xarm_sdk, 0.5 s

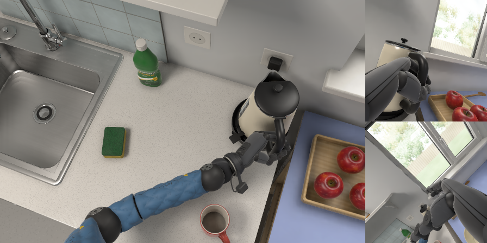R 438 -36 549, -11 98 -16, 99 10 -1, 96, tips 17 -13 122, 29 106 124, 6 107 125, -18 107 121. L 686 397 129, 80 -37 -48, -58 -69 -43, 0, tips 17 -42 119, 24 -57 122, 6 -54 121, -14 -58 121. Camera 348 194 1114, 12 38 -92, 91 -41 -5
right.set_servo_cartesian([438.2, -36.3, 549.4, -175.8, -80.8, 91.8])
right.set_gripper_position(850)
right.move_thumb(16.8, -12.7, 121.9)
right.move_index(29.1, 105.9, 123.5)
right.move_middle(5.6, 107.0, 124.6)
right.move_ring(-18.0, 106.8, 121.1)
left.set_servo_cartesian([685.8, 396.8, 128.9, -138.0, -50.2, -74.5])
left.set_gripper_position(0)
left.move_thumb(17.2, -42.3, 119.1)
left.move_index(24.5, -57.0, 122.2)
left.move_middle(5.6, -53.5, 120.7)
left.move_ring(-13.5, -57.7, 120.8)

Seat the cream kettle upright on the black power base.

right.set_servo_cartesian([437.8, -36.7, 549.6, -176.3, -80.8, 92.3])
left.set_servo_cartesian([687.3, 399.0, 132.6, -136.8, -49.4, -75.4])
left.move_thumb(16.7, -65.8, 106.6)
left.move_index(23.9, -46.3, 118.7)
left.move_middle(5.6, -53.4, 120.6)
left.move_ring(-13.8, -58.1, 120.7)
